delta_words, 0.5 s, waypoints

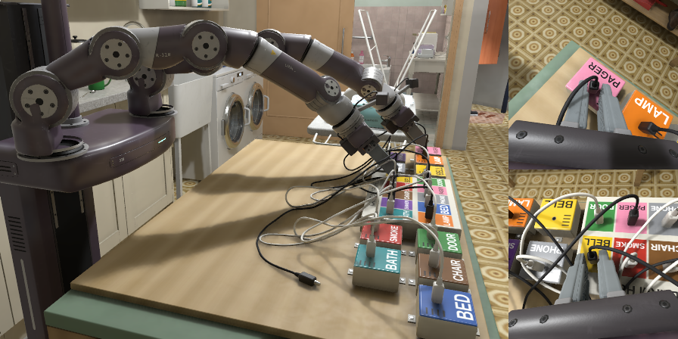R 303 315 950, 70 71 -4, -5 0 -100, 18. L 452 318 1174, 70 71 13, 18 0 -98, 18. Base. Camera 390, 0 32 95, 100 0 0

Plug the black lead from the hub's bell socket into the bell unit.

R left 78 up 65 near 15 cw 7 tipleft 2 open 8 L left 78 up 60 near 34 tipnear 14 ccw 13 tipleft 1 open 8 B500500500
